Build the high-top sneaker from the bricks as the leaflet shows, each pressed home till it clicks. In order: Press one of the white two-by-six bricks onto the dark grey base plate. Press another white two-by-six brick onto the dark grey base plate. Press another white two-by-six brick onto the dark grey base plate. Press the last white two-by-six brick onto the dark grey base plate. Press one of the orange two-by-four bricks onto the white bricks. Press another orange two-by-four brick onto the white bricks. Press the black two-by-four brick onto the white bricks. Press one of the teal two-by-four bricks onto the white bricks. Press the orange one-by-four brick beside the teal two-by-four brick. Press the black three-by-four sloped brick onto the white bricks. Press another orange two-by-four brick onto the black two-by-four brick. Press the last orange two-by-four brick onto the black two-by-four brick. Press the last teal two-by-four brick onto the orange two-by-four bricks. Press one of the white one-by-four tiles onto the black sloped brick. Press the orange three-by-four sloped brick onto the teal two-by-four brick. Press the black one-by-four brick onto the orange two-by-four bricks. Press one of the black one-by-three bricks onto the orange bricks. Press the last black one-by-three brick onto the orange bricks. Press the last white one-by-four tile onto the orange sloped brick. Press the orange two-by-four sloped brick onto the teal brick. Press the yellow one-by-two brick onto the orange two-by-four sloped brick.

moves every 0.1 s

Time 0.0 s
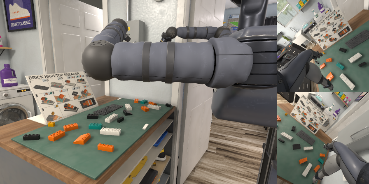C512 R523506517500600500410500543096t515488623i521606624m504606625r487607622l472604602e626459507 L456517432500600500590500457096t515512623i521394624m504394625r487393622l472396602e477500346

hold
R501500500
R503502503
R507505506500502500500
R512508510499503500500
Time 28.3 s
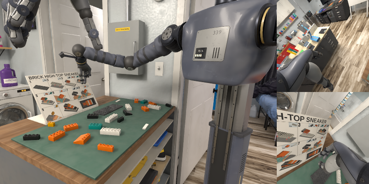C512 R409537507500600501490499600019t514529623i525561627m505564626r490542563l478540556e487505505 L467491318500600500583500555096t515512623i521394624m504394625r487393622l472396602e551474292

R547512524500508500500i499514499r500500502e537514524
R547513523500508499500i499505499l500500502e539514522
R548513522500509499500r500499501e540506523
R550514521500509499500t501500501r500499501e543499525
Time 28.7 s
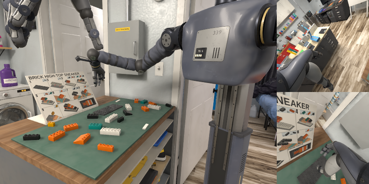C512 R429543516500600500502500600040t514519623i524574626m506573626r490542565l478540558e504510515 L467491318500600500583500555096t515512623i521394624m504394625r487393622l472396602e551474292

R553515521500509499500t501501501m500500499l501499501e546497523
R555517520500509499500r500499501e548499519
R556517518500509499500e549502513
R556517515500509499500e550506508
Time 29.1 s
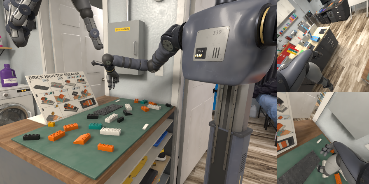C512 R453550525500600500515500599039t515520624i524573626m506573625r490540566l479539559e526510523 L467491319500600500583500555096t515512623i521394624m504394625r487393622l472396602e551474292

R555517513500509500500e551509502
R555518512500509500500e552510498
R556519511500509499500e552509494
R556519509500509499500e552511488
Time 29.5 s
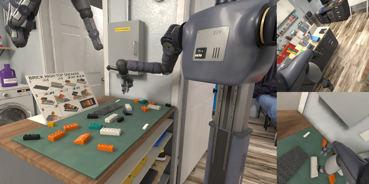C512 R477557530500600500528500596038t515520624i524573626m506573625r490540566l479539559e549514522 L467491319500600500583500555096t515512623i521394624m504394625r487393622l472396602e551474292

R556519507500509500500
R556520504500509500500
R556520503500509499500
R554520501500508499500
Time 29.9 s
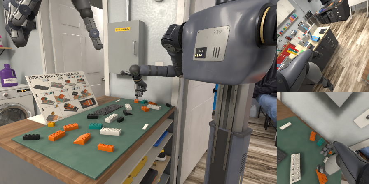C512 R502566532500600500541500591038t515520624i524573626m506573625r490540566l479539559e572516514 L467491319500600500583500555096t515512623i521394624m504394625r487393622l472396602e551474292

R552520500500508500500e546505469
R547517499500508500500e540505469
R539514498500506500500
R528511499500504500500
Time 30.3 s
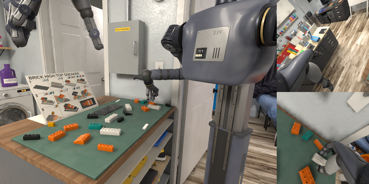C512 R522573531500600500551500586038t515520624i524573626m506573625r490540566l479539559e589517502 L467491318500600500583500555096t515512623i521394624m504394625r487393622l472396602e551474292

R519508499500503500500
R511506500500502499500
R505505500
R501504500
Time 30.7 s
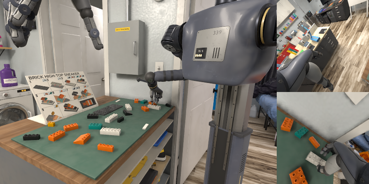C512 R528576531500600500553500585038t515520624i524573626m506573625r490540566l479539559e593516498 L467491319500600500583500555096t515512623i521394624m504394625r487393622l472396602e551474292

hold
hold
R500501500
R500507499
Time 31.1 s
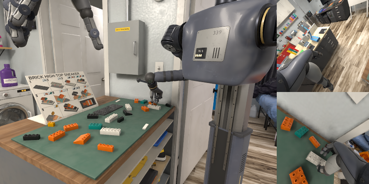C512 R528577531500600500553500585038t515520624i524573626m506573625r490540566l479539559e593517498 L467491319500600500583500555096t515512623i521394624m504394625r487393622l472396602e551474292

R499513499500501500500
R499514500
R500511500t500504500i500494499m501496500
R501507500
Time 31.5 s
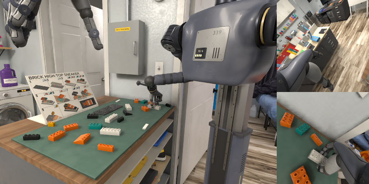C512 R528583531500600500554500584035t515522624i524571625m506572625r490540566l479539559e592519497 L467491319500600500583500555096t515512623i521394624m504394625r487393622l472396602e551474292

Rt500504500i500495500m500496500
Rt500504500m500497500
Rt500506499i499498500m500497499
Rt502520494i498490497m500491496r500500498l500500498
Rt503531489i498484495m499485494r500500497
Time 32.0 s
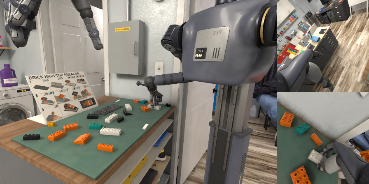C512 R528583531500600500554500584028t515525624i523568625m507568625r490540566l479539559e592519497 L467491319500600500583500555096t515512623i521394624m504394625r487393622l472396602e551474292

R500500500t503526491i498487496m499488496l501500497
R499499500500499500500t502524492i499486496m499487496r500500497
R495492500500497500500t502522493i499487496m500489496r500500497l501501497e499494506
R488484500500493501500t501519495i499489497m500490497e498490511
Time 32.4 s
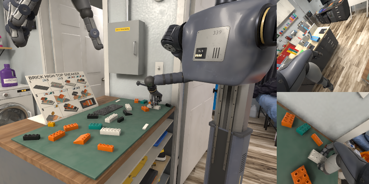C512 R527582531500600500552500585026t515526624i524567625m506568625r490540562l479539556e592518498 L467491319500600500583500555096t515512623i521394624m504394625r487393622l472396602e551474292

R474478500500484501500t501516496i499491498m500492498r500500497l500500498
R459478500499475501500t501513497i499493498m499494498l500500498
R446485500498468501500t501511498i499494499r500501497l500500498e479498520
R439495500498464501500t501509498i499495499m499496499l500501498e476516507
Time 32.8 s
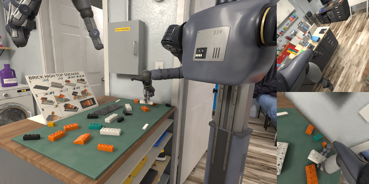C512 R510573531499600498520502598027t515525624i524567625m506567625r491540559l479540553e586515506 L467491319500600500583500555096t515512623i521394624m504394625r487393622l472396602e551474292

R436499500498462502500i499496499e474528497
R436499500498462502500t500509498m500497499r499501499l500501499e470530494
R436499500498462501500t500508498r499501499l500501499e466518505
R436499500498461501500
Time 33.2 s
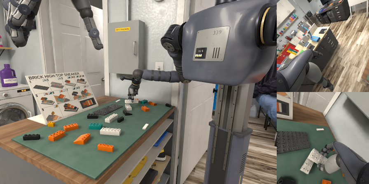C512 R482573531500600494464505593028t515525624i523567625m506568625r490541557l479541552e573525507 L467491318500600500583500555096t515512623i521394624m504394625r487393622l472396602e551474292

R437500501498462501500t501509498m500496499r500501499
R440501501498464500500t501512498i500494499m500495499e458494519
R448501500498469500500t501513497m500494498r500501499e460497512
R457501500499475501500t501513497i499493498
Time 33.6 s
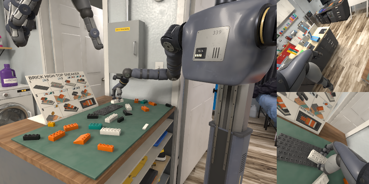C512 R457573531505600492422508562027t515525624i524567625m506568625r490542556l478541551e555522516 L467491319500600500583500555096t515512623i521394624m504394625r487393622l472396602e551474292

R470502500499482500500m499493498
R482503500499489500500t501511498m499494499
R492504500499495501500t501510498i500494499
R498505500m500495498
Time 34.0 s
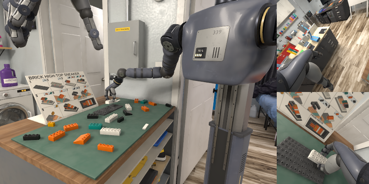C512 R447574531506600492411509545027t515525624i523567625m506567626r490543556l478541551e547519519 L467491319500600500583500555096t515512623i521394624m504394625r487393622l472396602e551474292

R500504500500500500500t501510498i500495499m500496498
Rt500508498i499496499
Rt500507498i499497499m500497499r500500501
Rl500500501
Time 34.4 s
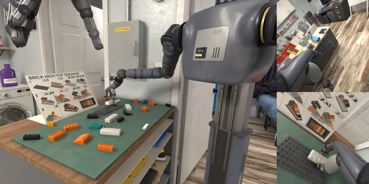C512 R447575532506600492411509545028t515524624i524567625m506567625r490542556l478541551e546519519 L467491319500600500583500555096t515512623i521394624m504394625r487393622l472396602e551474292

R501500500t501508498i500496499
R501506500501501500500t501512498i500494499m500495499
R500511499502502500500t501515497i499493498m500493498
R500511499r500501499l500500499
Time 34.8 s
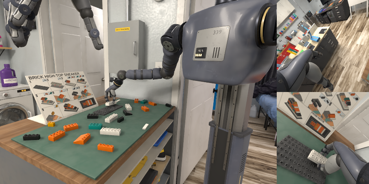C512 R447578531506600493412508547027t515525624i524567625m506568625r490542557l478542552e546520518 L467491319500600500583500555096t515512623i521394624m504394625r487393622l472396602e551474292

R500509499t501513497i499493498
R501505499t501511498i500494499m500495498
R501501498t501510498i500495499
R501500497t500509498
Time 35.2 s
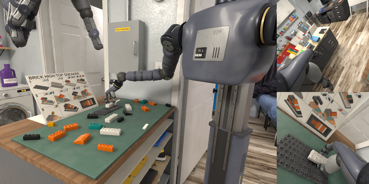C512 R447580531506600494412508547027t515525624i524567625m507567625r490543556l478542551e546521518 L467491319500600500583500555096t515512623i521394624m504394625r487393622l472396602e551474292

R501500497t500508498i499496499m499496499
R502501498502500501500m499497499
R502501498505500503500t501507498i499497499r500499501l501500501
R502501498506500504500t501508498i500496499
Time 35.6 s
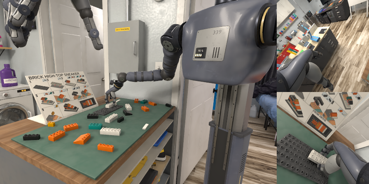C512 R448580530504600497412505547028t515525624i524567625m506568625r490543556l478541551e548523517 L467491319500600500583500555096t515512623i521394624m504394625r487393622l472396602e551474292

R501502499504500504500t501507499i500497499
R500501500502500502500t500502500i500499500m500499500r500501499l500500499
R500500500t500499500i500501500m500501500
Rt500498500i500502500m500502500
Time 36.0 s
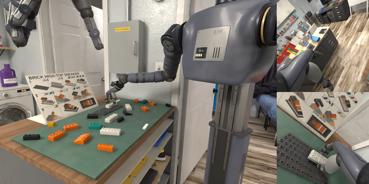C512 R448581530500600502412500547029t515524624i524568625m506568625r490543556l478541551e550524515 L467491319500600500583500555096t515512623i521394624m504394625r487393622l472396602e551474292

R500499500t500497500i500503500m500503500
R500494500
R501489500t500499500
R501487500499499500500t500501500i500501500m500501500r500498503l500499501
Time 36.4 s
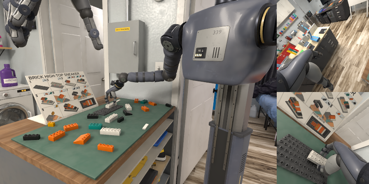C512 R448578530500600501412500547035t515521624i524570625m506571625r490543556l478541551e550523516 L467491319500600500583500555096t515512623i521394624m504394625r487393622l472396602e551474292

R500489500499498501500t500505500i500496500m500496500r500497510l501498509
R500493500i500495500m500495500l501498509
Rt500505500i500495500
Rt500504500i500495500m500495500
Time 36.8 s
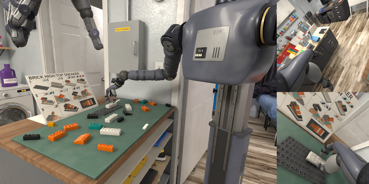C512 R448575530500600501411499546026t515526624i524566625m506567625r490540566l479539559e551522517 L467491319500600500583500555096t515512623i521394624m504394625r487393622l472396602e551474292

R501500499t500504500i500495500m500495500
Rt500504500i500495500m500495500
R501499500t500504500i500495500m500495500
Rt500504500i500495500m500495500
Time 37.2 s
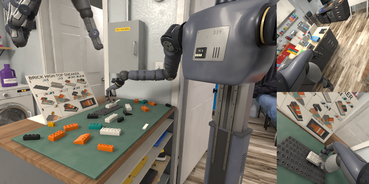C512 R448575530500600501411499546015t515530624i524560626m506561625r490540566l479539560e551522517 L467491319500600500583500555096t515512623i521394624m504394625r487393622l472396602e551474292

Rt500504500i500494500m500495500
Rt500504500i500494500m500495500
Rt500504500i500494500m500495500
Rt500504500i500495500m500495500
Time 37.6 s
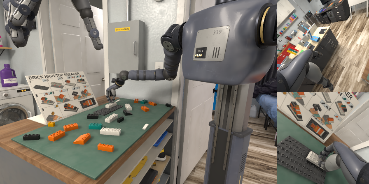C512 R448575530500600501411499546004t515535624i524554626m506555626r490540566l479539560e551522517 L467491319500600500583500555096t515512623i521394624m504394625r487393622l472396602e551474292

Rt500504500m500496500
R500502500t500505500
R500505500t500505500
R500512500e499501500
